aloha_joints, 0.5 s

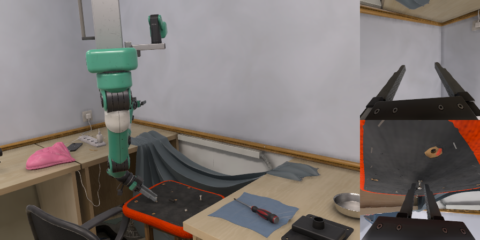R joints -95 15 55 134 87 -59, 152 88 659, 74 -13 -66, 24 97 7, 22. L joints 70 8 128 0 -51 0, 172 674 1050, 34 94 -7, -94 34 0, 80. Torso joints 220. Base. Camera -53 -1433 1399, 22 95 -22, 97 -24 -5
[1.223, 0.141, 2.237, 0.001, -0.882, 0.002, 1.00, -1.657, 0.264, 0.953, 2.330, 1.525, -1.036, 0.28, 0.220, 0.000, 0.000, 0.000]

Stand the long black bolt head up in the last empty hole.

[1.222, 0.141, 2.237, 0.001, -0.882, 0.002, 1.00, -1.678, 0.222, 1.156, 2.294, 1.619, -1.132, 0.28, 0.220, 0.000, 0.000, 0.000]
